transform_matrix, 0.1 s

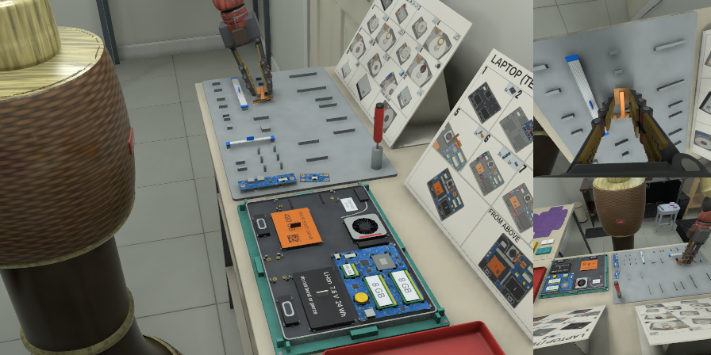R 481 375 884, 27 -11 -96, 96 -9 28, 29. Camera 384 -1005 1539, 6 82 -56, 99 -10 -5
matrix: 0.117 0.957 0.266 0.481 0.990 -0.089 -0.113 0.375 -0.085 0.276 -0.957 0.884; gripper: 0.029

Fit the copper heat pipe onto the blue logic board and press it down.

matrix: 0.108 0.958 0.265 0.481 0.990 -0.081 -0.112 0.373 -0.086 0.275 -0.958 0.899; gripper: 0.025
